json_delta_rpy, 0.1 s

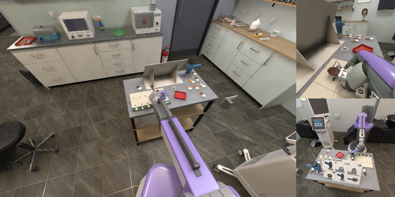R 731 336 45, 50 39 -77, 61 -79 0, 8, tips 17 26 121, 16 66 123, 7 33 70, -8 29 64, -17 31 57. Base. Head 20 50. Camera 28 198 818, 60 22 -77, 34 -94 0

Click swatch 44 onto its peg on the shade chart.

{"arm": {"position": {"x": 3.3, "y": 6.6, "z": -0.1}, "rotation": {"roll": -0.5, "pitch": -0.2, "yaw": 0.0}, "grip": 0.00, "thumb": {"thumb_x": -0.8, "thumb_y": 1.0, "thumb_z": 0.1}}}
